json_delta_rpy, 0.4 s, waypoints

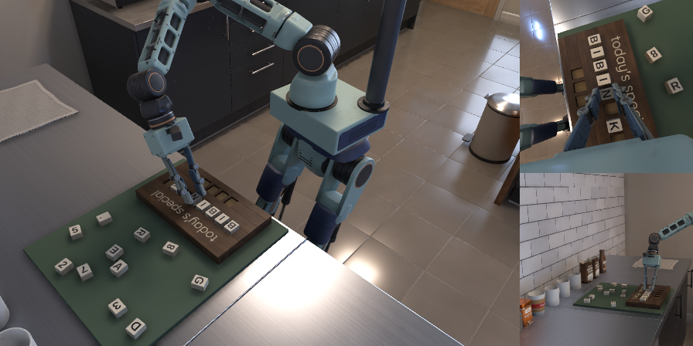R 463 30 69, -6 46 -88, 99 13 1, 29. Base. Camera 842 745 806, -49 -59 -65, -77 63 1

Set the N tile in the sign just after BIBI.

{"arm": {"position": {"x": 0.0, "y": 0.0, "z": -4.6}, "grip": 0.15}, "base": {"forward": 0.1, "left": 0.0, "turn_left": 0.0}}
